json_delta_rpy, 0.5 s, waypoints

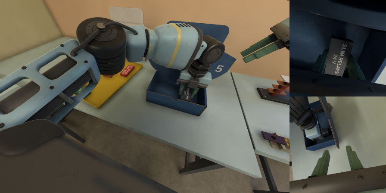R 676 -183 219, 3 57 -82, 100 -6 -1, 40. L 595 -36 40, 0 1 -100, 2 -100 -1, 44. Base. Head 22 49. Camera 220 29 394, 61 24 -76, 37 -93 0

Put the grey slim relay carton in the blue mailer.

{"right": {"position": {"x": -0.2, "y": 0.1, "z": 0.3}}, "left": {"position": {"x": 1.0, "y": 0.2, "z": -19.5}, "rotation": {"roll": -0.1, "pitch": -0.2, "yaw": 0.0}, "grip": 0.39}, "head": {"pan": -0.1, "tilt": 0.0}}
